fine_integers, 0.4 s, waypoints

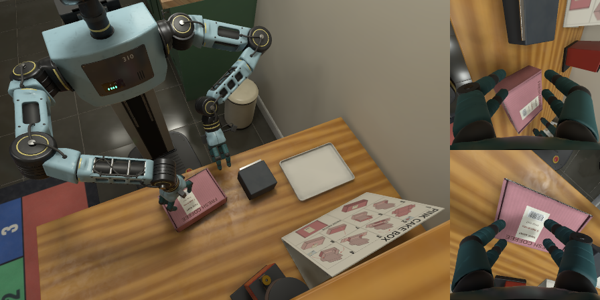R 495 -10 925, 0 4 -100, -43 90 3, 59, tips 19 -38 131, 19 37 131, -19 39 131, -19 -40 131. L 445 192 916, 64 -9 -76, 76 -10 64, 59, tips 19 38 131, 19 -37 131, -19 -37 131, -19 37 131. Base. Camera 804 -8 1795, -40 24 -89, 49 87 2
49470,-1038,92466,-6931,30517,530,5887,1863,-3768,13140,1857,3739,13114,-1857,3915,13139,-1857,-3984,13126,44491,19206,91584,19156,16780,6123,5897,1856,3786,13106,1857,-3731,13092,-1857,-3724,13080,-1857,3736,13082,0,0,0

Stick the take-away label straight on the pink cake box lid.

49360,-5027,93773,-2006,31120,1409,5970,1862,-3799,13159,1857,3797,13113,-1857,3801,13084,-1857,-3867,13133,44538,19230,91539,19153,16783,6120,5962,1856,3814,13107,1857,-3786,13092,-1857,-3779,13080,-1857,3791,13082,3,3,2
